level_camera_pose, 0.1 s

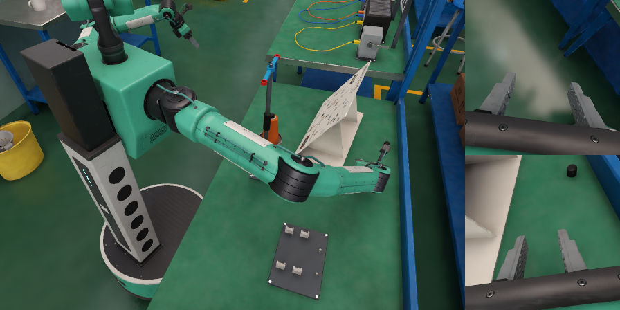R 491 869 802, 29 53 80, 94 0 -34, 40. L -214 711 1512, 45 86 25, 45 2 -89, 68. Base. Camera 921, -2 71 70, 100 2 0
R623717451529553580594500466040 L447678628545586525545502411068 B500500500

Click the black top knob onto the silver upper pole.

R631717460541552575588500453040 L447678628545586524545502411068
